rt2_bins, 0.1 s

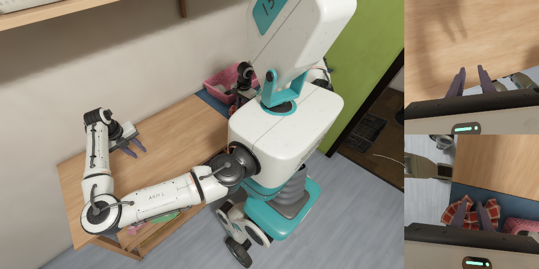R 356 -205 71, 1 0 -100, 100 0 1, 28. L 453 365 151, 5 -22 -97, -17 -96 21, 35. Base. Camera -118 419 773, 54 -38 -75, -66 -75 -9

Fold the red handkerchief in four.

0 125 130 126 128 128 128 200 128 128 128 128 128 128 185 128 128 128
